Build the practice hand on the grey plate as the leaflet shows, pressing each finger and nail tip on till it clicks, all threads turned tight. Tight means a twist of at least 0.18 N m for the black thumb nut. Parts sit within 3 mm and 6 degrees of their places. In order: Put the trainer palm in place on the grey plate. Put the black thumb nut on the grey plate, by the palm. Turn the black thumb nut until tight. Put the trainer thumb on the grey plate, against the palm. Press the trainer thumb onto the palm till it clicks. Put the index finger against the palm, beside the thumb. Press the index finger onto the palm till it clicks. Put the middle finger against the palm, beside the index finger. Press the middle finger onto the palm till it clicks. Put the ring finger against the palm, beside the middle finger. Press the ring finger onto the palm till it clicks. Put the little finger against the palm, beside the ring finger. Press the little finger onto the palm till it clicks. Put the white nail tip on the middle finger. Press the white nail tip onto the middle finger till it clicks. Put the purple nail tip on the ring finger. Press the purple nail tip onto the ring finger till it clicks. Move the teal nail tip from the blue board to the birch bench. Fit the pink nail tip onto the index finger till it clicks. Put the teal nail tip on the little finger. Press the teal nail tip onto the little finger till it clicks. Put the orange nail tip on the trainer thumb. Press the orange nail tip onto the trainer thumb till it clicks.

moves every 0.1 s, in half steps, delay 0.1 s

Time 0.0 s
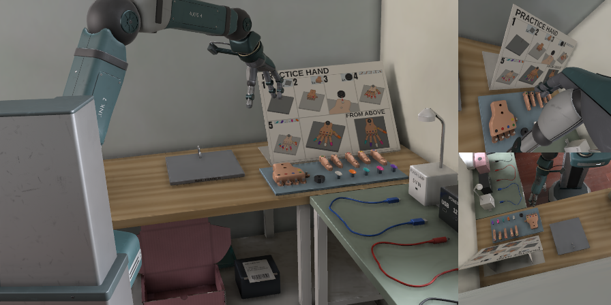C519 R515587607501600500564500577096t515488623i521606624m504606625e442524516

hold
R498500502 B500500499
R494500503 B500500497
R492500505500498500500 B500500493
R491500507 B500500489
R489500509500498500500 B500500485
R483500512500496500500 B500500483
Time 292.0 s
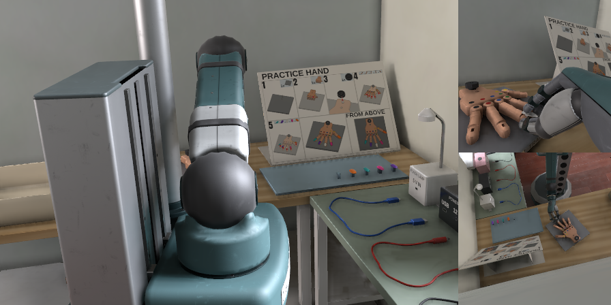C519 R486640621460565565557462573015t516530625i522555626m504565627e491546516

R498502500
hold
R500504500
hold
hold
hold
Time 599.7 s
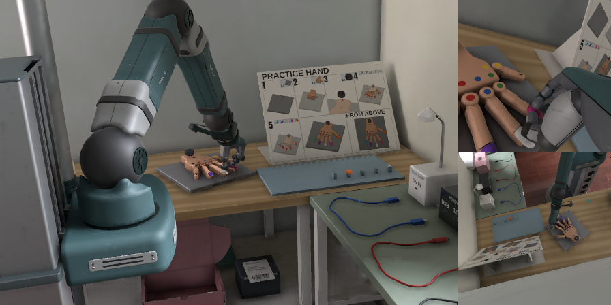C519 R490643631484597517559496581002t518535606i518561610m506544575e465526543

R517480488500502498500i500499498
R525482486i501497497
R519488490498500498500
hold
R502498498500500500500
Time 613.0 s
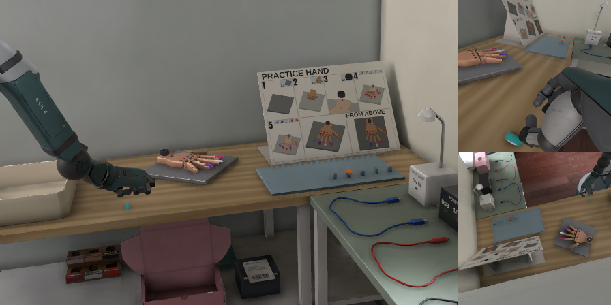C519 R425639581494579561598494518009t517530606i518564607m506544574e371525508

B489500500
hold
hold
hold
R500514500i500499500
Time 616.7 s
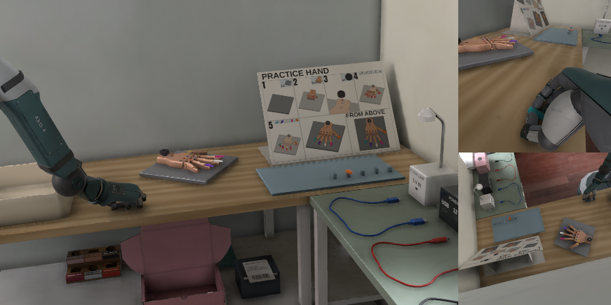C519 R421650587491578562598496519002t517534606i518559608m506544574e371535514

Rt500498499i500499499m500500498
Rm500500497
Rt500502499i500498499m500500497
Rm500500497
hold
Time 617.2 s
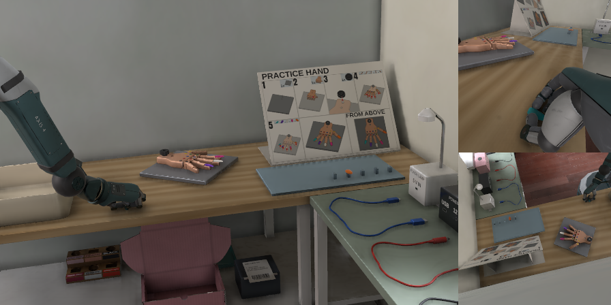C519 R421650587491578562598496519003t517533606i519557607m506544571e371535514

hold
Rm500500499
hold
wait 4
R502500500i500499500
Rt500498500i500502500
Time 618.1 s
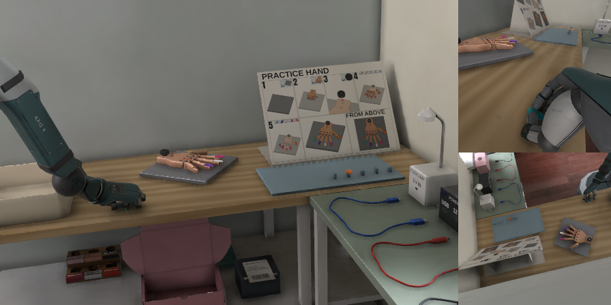C519 R421650587491578562598496519002t517534606i519557607m507544569e371535514

hold
R502500500
Rt500501500i500502500m500500502
hold
Rm500499503
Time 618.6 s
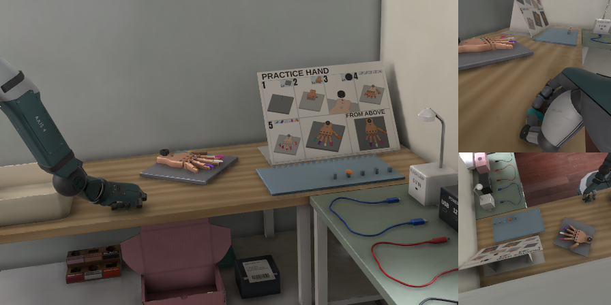C519 R421650587491578562598496519004t517533606i519560607m507544571e371535514

Ri499501501m500500503
Rt500500501
hold
hold
Rm500500501
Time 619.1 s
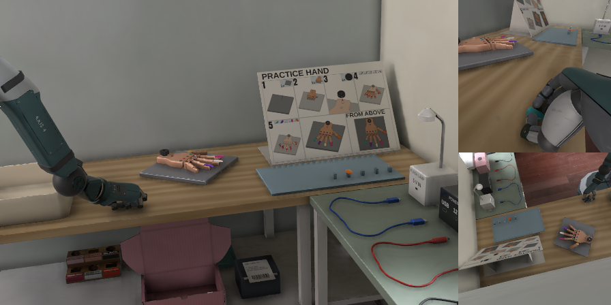C519 R421650587491578562598496519004t517533607i518561608m507544573e371535514

hold
hold
R500498500
R502496500500500500500
hold
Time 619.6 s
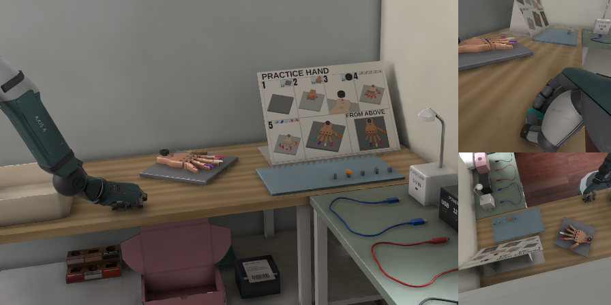C519 R421650587491578562598496519004t518533607i518561608m507543574e371535514

hold
R500498500
hold
hold
hold
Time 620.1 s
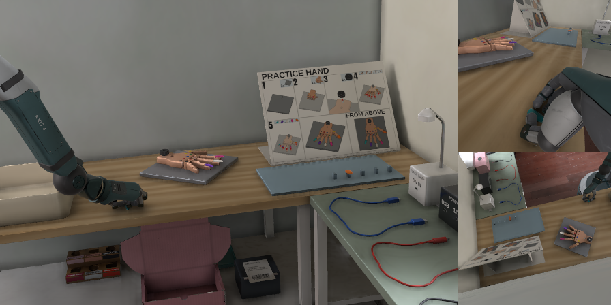C519 R421650587491578562598496519004t518533607i518561608m507543574e371534514

hold
hold
hold
R500502500502502500500
R500502500504504502500
R500502498506504501500
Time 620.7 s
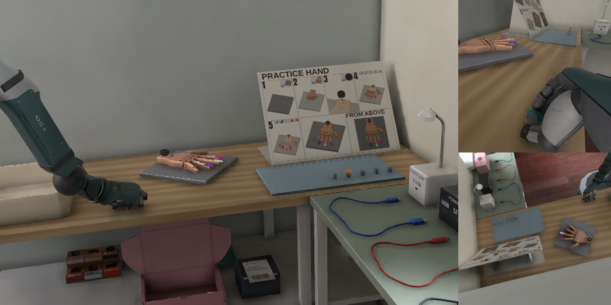C519 R421650587491577563598497518004t518533607i518561608m507543574e371535514

R502502498506504499500
R502502500506502499500
R502502500504502502500
R500500500
hold
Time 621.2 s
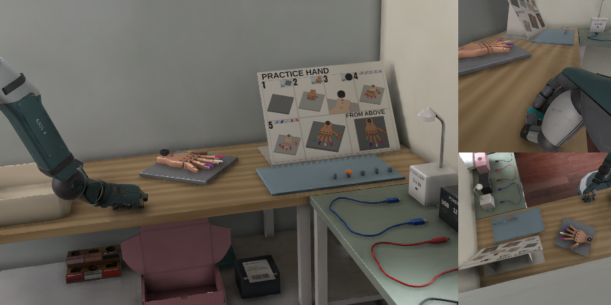C519 R422650587492574567599496515004t518533607i518561608m507543574e372536514

hold
hold
hold
hold
hold
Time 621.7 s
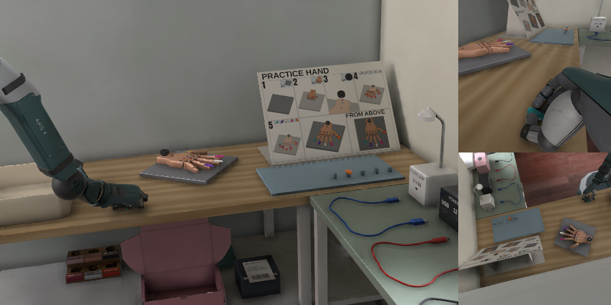C519 R422650587492574567599497515004t518533607i518561608m507543574e372536514

hold
hold
R500498500
hold
R500496500
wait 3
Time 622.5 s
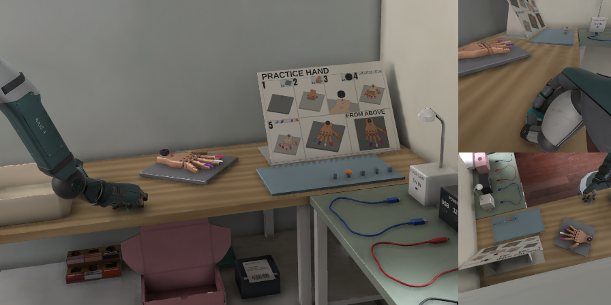C519 R422650587492574567599497515004t518533607i518561608m507543574e372535514

R502496500
R502492500
R500490500
R500490498
hold
R500498500500500500500
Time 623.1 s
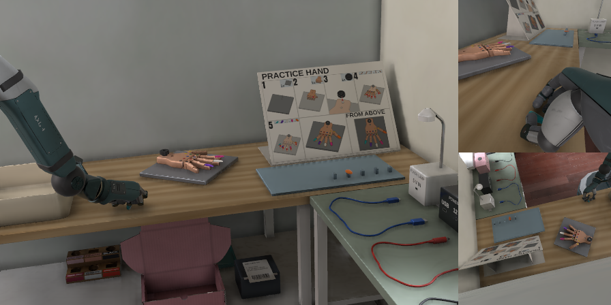C519 R422648587492574567599496515004t518533607i518561608m507543574e371534513

hold
hold
R500498498496498498500t500505500i501495500
R500496498494496499500
R500496498492496499500i501495500
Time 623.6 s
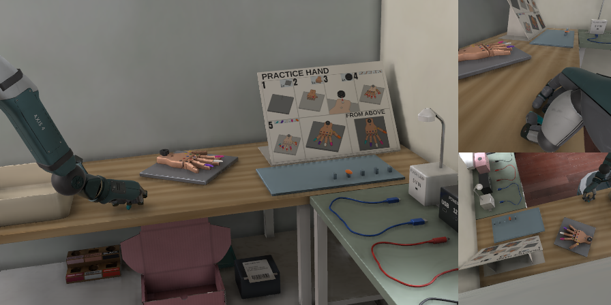C519 R422647587492576565599496517000t517536607i519558608m507543574e371533513

R502496498490494499500i500495500
R502498498490494497500i500495500
R500498500492494499500t500501499i500496499
Rt500504499
R500498500498498500500t500504500
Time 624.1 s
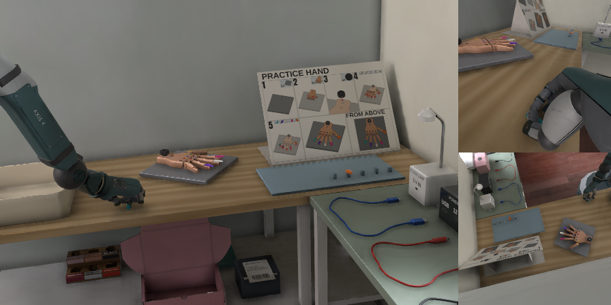C519 R422647586490580559598496521000t518539606i519552608m507543574e370532513

Rt500504500
Rt500501499i500498499m500500499
Ri501497498m500500498
R500502498502502500500t500498499i500500499m500500499
Rt500494500i499507500
R502502496504504502500t500491500i498511500m499500501
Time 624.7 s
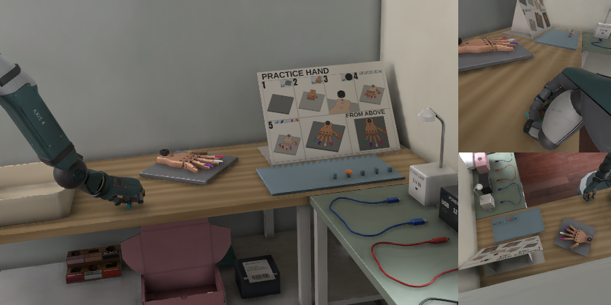C519 R422647586491580559598496521000t517538606i519554607m507543573e370532512

R501502494506504501500
R501506490506504499500m500500501
R503508488506504499500
R503506492i500501500
hold
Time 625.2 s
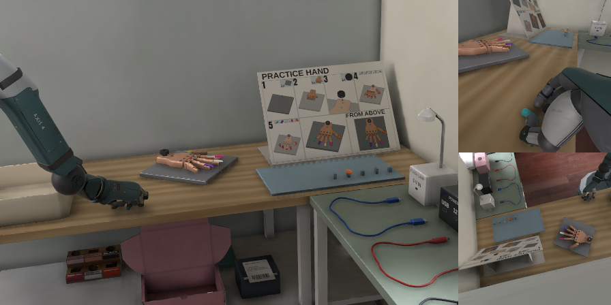C519 R423649584493577563598496517007t517531606i518563608m506543574e372533512

hold
hold
R499502506502500500500
R499506512504502502500
R499508514506502501500
R499508512
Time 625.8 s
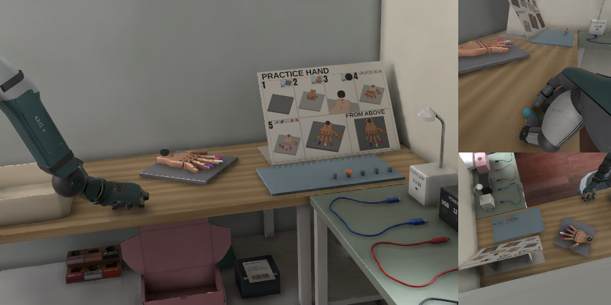C519 R422650586493576565599496516008t517531606i518563608m506543574e372535514

R499504508
R498502504502500500500
hold
hold
hold
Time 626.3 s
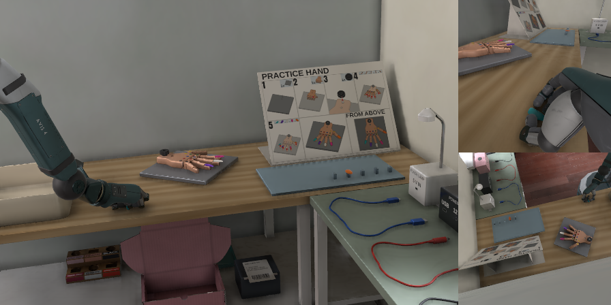C519 R422650587493575566599496516008t517531606i518563608m506543574e372536515

R502502500
hold
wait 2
Rt500505500i500495500
hold
Ri501495500
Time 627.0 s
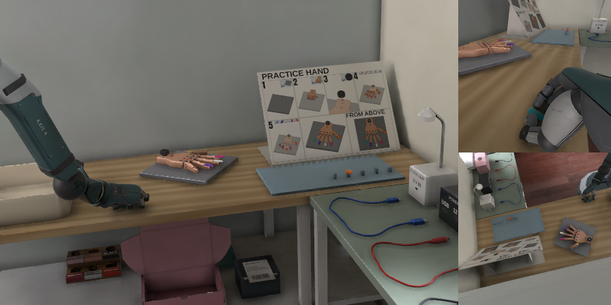C519 R422650587493575566599496516003t518534606i518560608m507543574e372536515

Ri501495500
Ri501495500
Rt500496500i500495500
Rt500499499i500499499m500500499
Rm500500498
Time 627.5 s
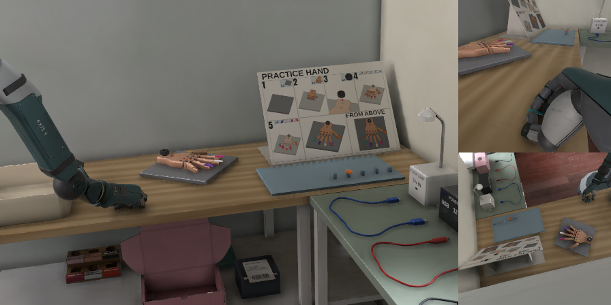C519 R422650587493575566599496516000t518533606i519554608m507543574e372536515

Rt500503500i500499499m500500497
Rt500502500m500500497
hold
Rm500500498
hold
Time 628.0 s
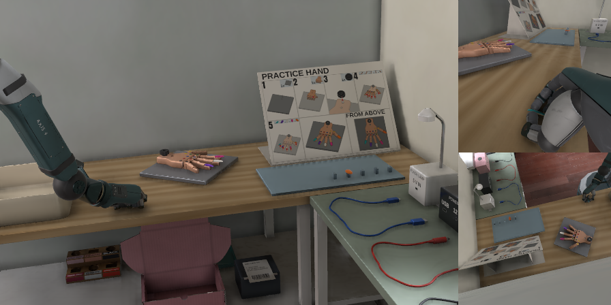C519 R422650587493575566599496516000t518535606i519555608m507544569e372536515

hold
Ri500498499
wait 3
Ri500499500
Rt500501500i500500501
Rt500498500i500502500
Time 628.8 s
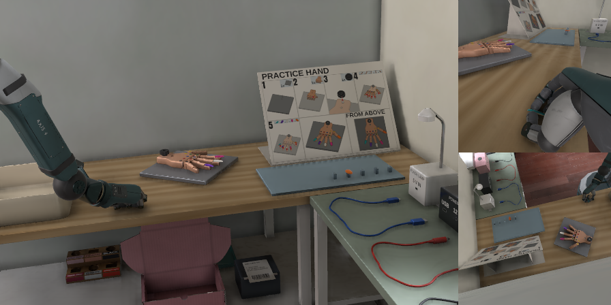C519 R422650587493575566599496516000t518535606i519555608m507544569e372536515

Rt500495501i499505499
Rt500493501i499509499m500500501
Rt500495501i499507500m500500502
Rt500497500m500499503
Rt499498500m500500504
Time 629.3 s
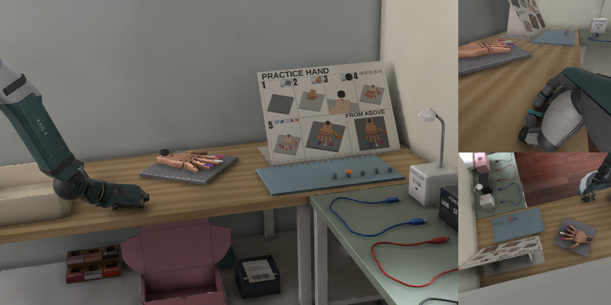C519 R422650587493575566599496516009t518529606i518563608m507543572e372536515

R500500500
R500498500
hold
R500498500
R500496498t500502500
R500492496t500503500
R499488494
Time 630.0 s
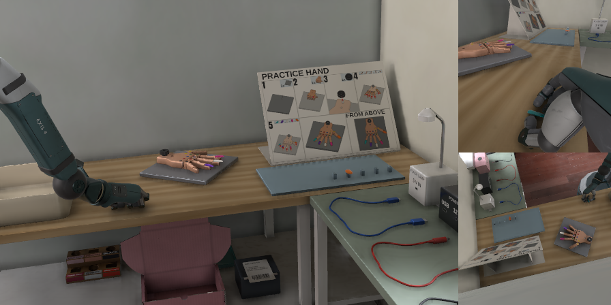C519 R422650587493575566599496516009t517529606i518564608m507543574e372536514

R499488494
R500492496
R502496498
R502498498500500500500
hold
